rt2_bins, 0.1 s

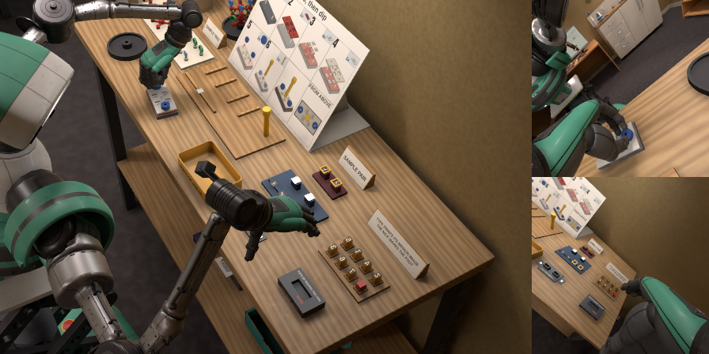R 363 -472 262, 0 0 -100, 100 0 0, 96, tips 15 -12 123, 21 106 124, 4 106 125, -13 107 122, -28 104 102. L 533 251 46, -1 0 -100, 98 -19 -1, 8, tips 15 -37 123, 24 -62 125, 6 -59 124, -10 -41 61, -22 -40 56. Base. Camera -129 -1064 1292, 41 52 -75, 79 -61 1

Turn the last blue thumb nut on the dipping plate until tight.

0 128 128 128 128 128 128 0 128 128 128 128 128 128 128 128 128 128 128 128 128 128 128 128 128 134 128 128 128 237 128 131 128 128 127 128 128 126 128 128 128 128 128 128 128 128 128 128
